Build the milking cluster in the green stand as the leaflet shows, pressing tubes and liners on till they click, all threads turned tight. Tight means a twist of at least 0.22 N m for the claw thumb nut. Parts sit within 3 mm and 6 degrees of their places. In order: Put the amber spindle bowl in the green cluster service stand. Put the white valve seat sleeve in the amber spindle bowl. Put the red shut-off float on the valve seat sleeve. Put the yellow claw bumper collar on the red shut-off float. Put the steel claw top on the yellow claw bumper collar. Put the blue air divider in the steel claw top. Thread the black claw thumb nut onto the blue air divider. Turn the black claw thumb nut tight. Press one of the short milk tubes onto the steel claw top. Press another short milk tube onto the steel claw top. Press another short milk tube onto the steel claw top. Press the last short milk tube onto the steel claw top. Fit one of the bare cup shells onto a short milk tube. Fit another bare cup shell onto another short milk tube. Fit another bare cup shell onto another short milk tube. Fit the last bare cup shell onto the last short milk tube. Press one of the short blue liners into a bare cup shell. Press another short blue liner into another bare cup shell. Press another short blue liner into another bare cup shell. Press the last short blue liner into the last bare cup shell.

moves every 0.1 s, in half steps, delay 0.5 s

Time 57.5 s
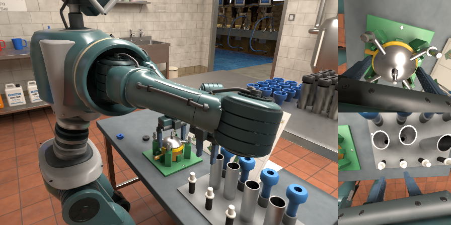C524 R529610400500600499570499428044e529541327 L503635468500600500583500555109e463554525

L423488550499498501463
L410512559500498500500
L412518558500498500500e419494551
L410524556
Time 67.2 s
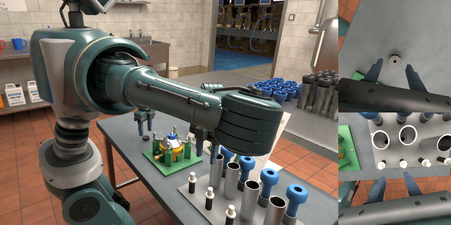C524 R529610400500600499570499428044e529540327 L470644507499600500556500583056e418556548

L500522500500478500500
L500524500500488500500
L500520500501494499500
L500514500500498500460
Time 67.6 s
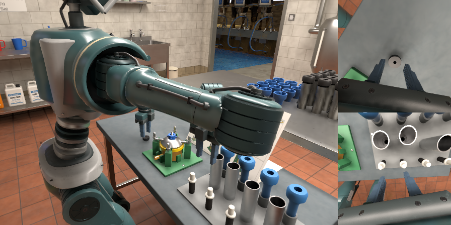C524 R529610400500600499570499428044e529540327 L470646507500600501539499592046e418558547

L500508500500500500460
L500504500500500500460
hold
L500500500500500500460
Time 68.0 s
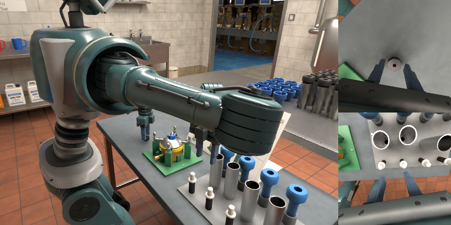C524 R529610400500600499570499428044e529540327 L470651507500600500526500597046e418560547

L500500500500500500465
L500496500
L504474496500496500500
L510450490500492500500
